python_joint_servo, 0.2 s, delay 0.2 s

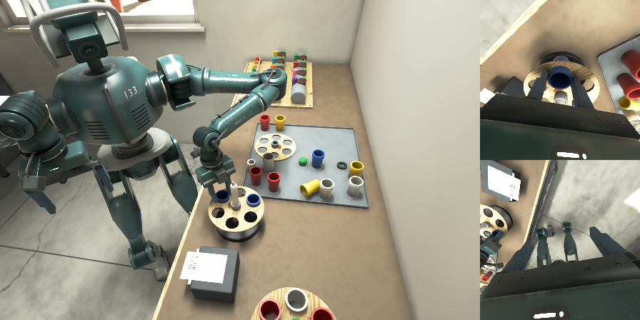R joints 122 35 -94 103 -61 98 -111, 398 -123 333, 0 0 -100, 0 -100 0, 110. L joints 89 58 -98 132 72 -82 83, 368 205 101, 19 2 -98, -12 99 0, 46. Torso joints 354. Base. Camera 905 37 777, -66 30 -69, 46 88 -6
right.servo_j([2.138, 0.619, -1.649, 1.799, -1.063, 1.710, -1.943])
right.gripper.move(0.110)
left.servo_j([1.547, 1.017, -1.719, 2.309, 1.253, -1.426, 1.442])
left.gripper.move(0.046)
torso.move(0.354)
base.move(0.000, 0.000, 0.000)

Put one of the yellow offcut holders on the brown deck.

left.servo_j([1.550, 1.018, -1.715, 2.310, 1.260, -1.429, 1.441])
left.gripper.move(0.060)
